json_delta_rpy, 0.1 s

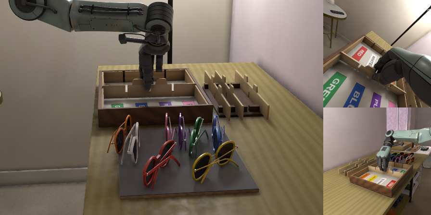R 594 0 61, -1 7 -100, 6 100 7, 1, tips 20 46 149, 30 66 151, 8 67 150, -14 52 67. Base. Camera 426 -1301 467, 15 93 -35, 99 -16 0

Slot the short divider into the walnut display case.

{"arm": {"position": {"x": -0.1, "y": 0.0, "z": -1.4}, "grip": 0.00}}
